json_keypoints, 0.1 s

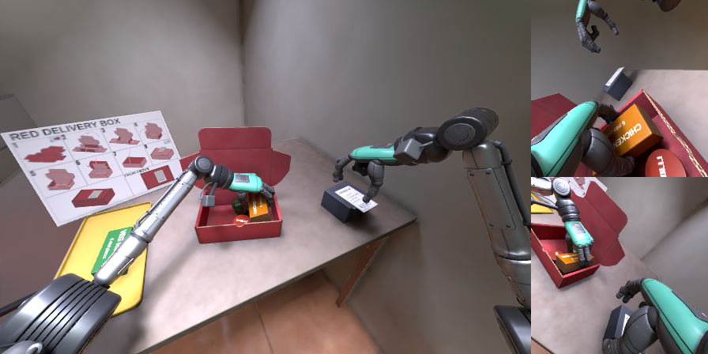R 468 -299 1021, 8 3 -100, 94 34 9, 70, tips 15 4 124, 24 89 125, 6 89 125, -10 41 66, -21 39 60. L 582 -81 883, 12 -30 -95, 4 95 -30, 53, tips 15 -12 124, 24 -80 125, 6 -80 125, -10 -43 56, -22 -42 51. Base. Head -10 26. Camera 160 -17 1286, 81 -16 -57, -18 -98 3
{"right": {"points": [457.9, -303.3, 1140.8, 425.9, -314.4, 1017.2, 510.2, -283.9, 1025.4], "thumb": [14.8, 4.0, 124.2], "index": [23.8, 89.1, 125.4], "middle": [6.5, 88.8, 124.9], "ring": [-10.3, 40.6, 66.5], "little": [-21.4, 39.4, 59.6]}, "left": {"points": [568.0, -44.7, 996.5, 584.0, -46.5, 872.2, 580.8, -115.6, 893.9], "thumb": [14.7, -12.3, 124.2], "index": [23.8, -79.7, 125.1], "middle": [6.2, -80.1, 125.1], "ring": [-10.5, -42.8, 56.0], "little": [-22.0, -41.9, 51.0]}, "base": [0.0, 0.0, 0.000], "head": [-0.178, 0.448]}

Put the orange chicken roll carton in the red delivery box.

{"right": {"points": [457.7, -303.1, 1141.0, 425.7, -314.2, 1017.4, 510.0, -283.7, 1025.6], "thumb": [14.9, 4.4, 124.0], "index": [23.7, 88.7, 125.3], "ring": [-10.3, 40.7, 66.2], "little": [-21.2, 39.4, 59.6]}, "left": {"points": [567.5, -47.9, 986.6, 583.4, -51.7, 864.3, 580.9, -107.4, 879.3], "thumb": [15.4, -28.2, 122.2], "index": [23.6, -71.6, 124.2], "middle": [6.6, -72.9, 123.2], "ring": [-10.7, -43.0, 55.9], "little": [-21.6, -41.9, 50.9]}, "base": [0.1, 0.0, 0.000], "head": [-0.175, 0.450]}
